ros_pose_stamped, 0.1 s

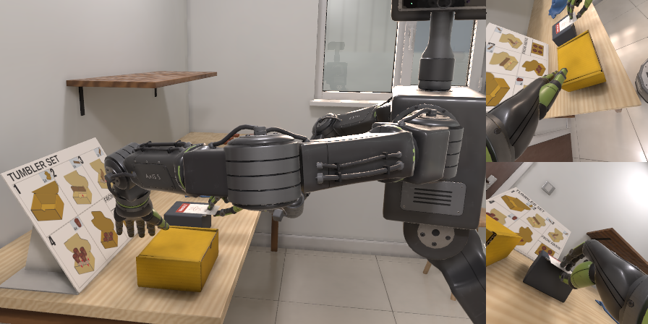R 556 -133 77, 81 14 -57, 56 10 82, 8, tips 15 36 125, 24 58 126, 7 58 126, -10 40 66, -21 39 60. L 539 273 116, -7 11 -99, -48 87 13, 30, tips 56 -104 74, 27 -144 97, 4 -153 102, -18 -145 98, -40 -123 85. Base. Camera 103 972 507, 31 -92 -24, -95 -32 1
right_pose: {position: {x: 0.5565, y: -0.1332, z: 0.0769}, orientation: {x: 0.568, y: 0.680, z: 0.354, w: 0.299}}
right_gripper: {position: 0.0078}
right_thumb: {thumb_x: 0.0154, thumb_y: 0.0356, thumb_z: 0.1248}
right_index: {index_x: 0.0235, index_y: 0.0583, index_z: 0.1260}
right_middle: {middle_x: 0.0066, middle_y: 0.0584, middle_z: 0.1263}
right_ring: {ring_x: -0.0096, ring_y: 0.0404, ring_z: 0.0661}
right_little: {little_x: -0.0215, little_y: 0.0390, little_z: 0.0599}
left_pose: {position: {x: 0.5388, y: 0.2735, z: 0.1163}, orientation: {x: 0.251, y: -0.966, z: -0.062, w: 0.018}}
left_gripper: {position: 0.0296}
left_thumb: {thumb_x: 0.0558, thumb_y: -0.1039, thumb_z: 0.0741}
left_index: {index_x: 0.0272, index_y: -0.1437, index_z: 0.0971}
left_middle: {middle_x: 0.0043, middle_y: -0.1533, middle_z: 0.1019}
left_ring: {ring_x: -0.0178, ring_y: -0.1448, ring_z: 0.0976}
left_little: {little_x: -0.0401, little_y: -0.1230, little_z: 0.0854}
base: {forward: 0.0000, left: 0.0000, turn_left: 0.000}

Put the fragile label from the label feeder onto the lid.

right_pose: {position: {x: 0.5564, y: -0.1332, z: 0.0757}, orientation: {x: 0.568, y: 0.681, z: 0.354, w: 0.298}}
right_gripper: {position: 0.0000}
right_thumb: {thumb_x: 0.0154, thumb_y: 0.0417, thumb_z: 0.1243}
right_index: {index_x: 0.0236, index_y: 0.0538, index_z: 0.1251}
right_middle: {middle_x: 0.0065, middle_y: 0.0586, middle_z: 0.1255}
right_ring: {ring_x: -0.0096, ring_y: 0.0404, ring_z: 0.0662}
right_little: {little_x: -0.0213, little_y: 0.0391, little_z: 0.0600}
left_pose: {position: {x: 0.5389, y: 0.2734, z: 0.1161}, orientation: {x: 0.251, y: -0.966, z: -0.062, w: 0.018}}
left_gripper: {position: 0.0295}
left_thumb: {thumb_x: 0.0558, thumb_y: -0.1035, thumb_z: 0.0742}
left_index: {index_x: 0.0271, index_y: -0.1438, index_z: 0.0972}
left_middle: {middle_x: 0.0042, middle_y: -0.1530, middle_z: 0.1022}
left_ring: {ring_x: -0.0178, ring_y: -0.1447, ring_z: 0.0980}
left_little: {little_x: -0.0400, little_y: -0.1221, little_z: 0.0862}
base: {forward: 0.0001, left: -0.0002, turn_left: 0.000}
